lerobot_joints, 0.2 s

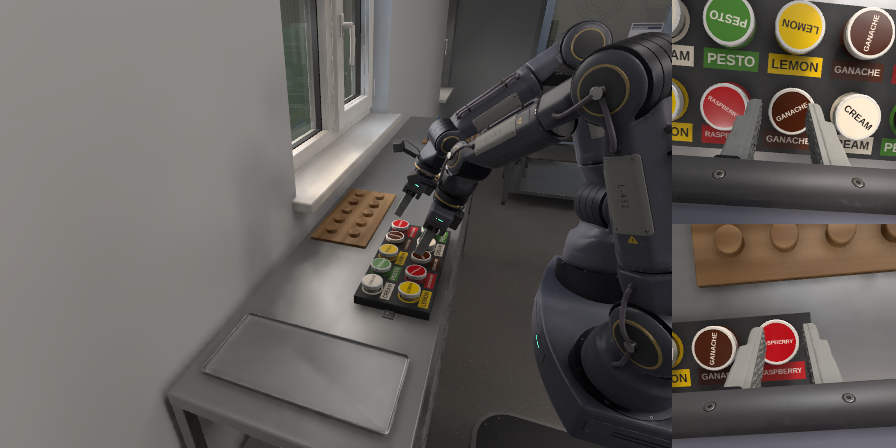R joints -20 24 -14 107 -32 31 29, 524 -187 84, 42 0 -91, 1 -100 0, 31. L joints -50 37 -11 104 -33 42 63, 439 -36 76, 34 0 -94, 0 -100 0, 37. Torso joints 502. Base. Camera 335 729 556, 33 -81 -49, -93 -37 -3
{"right_j1.pos": -19.9, "right_j2.pos": 23.6, "right_j3.pos": -13.9, "right_j4.pos": 106.6, "right_j5.pos": -32.5, "right_j6.pos": 31.1, "right_j7.pos": 28.6, "right_grip.pos": 28, "left_j1.pos": -50.2, "left_j2.pos": 36.7, "left_j3.pos": -11.4, "left_j4.pos": 103.6, "left_j5.pos": -32.9, "left_j6.pos": 42.2, "left_j7.pos": 62.7, "left_grip.pos": 33, "t1.pos": 502.0, "forward.pos": 0.0, "left.pos": 0.0, "turn_left.pos": 0.0}

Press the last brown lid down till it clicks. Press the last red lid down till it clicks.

{"right_j1.pos": -17.4, "right_j2.pos": 18.6, "right_j3.pos": -11.5, "right_j4.pos": 103.3, "right_j5.pos": -29.0, "right_j6.pos": 38.4, "right_j7.pos": 22.1, "right_grip.pos": 64, "left_j1.pos": -50.6, "left_j2.pos": 29.9, "left_j3.pos": -11.6, "left_j4.pos": 107.7, "left_j5.pos": -32.8, "left_j6.pos": 44.7, "left_j7.pos": 61.2, "left_grip.pos": 63, "t1.pos": 502.7, "forward.pos": -0.1, "left.pos": -0.2, "turn_left.pos": 0.0}
